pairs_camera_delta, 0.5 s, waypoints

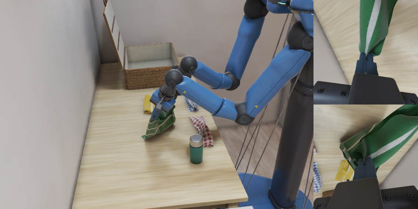R 66 -19 1405, -33 69 65, -84 10 -53, 3. L -7 51 1297, -33 68 65, 81 56 -18, 3. Base. Camera 926, -6 -85 -52

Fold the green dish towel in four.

R: position x=+0 y=-45 z=+7 rotation rx=+3.6 ry=-12.4 rz=+1.3 grip=-3 | L: position x=+26 y=-40 z=-3 rotation rx=+3.2 ry=-12.6 rz=+0.6 grip=+3 | base forward=+0 left=+0 turn_left=+0.0
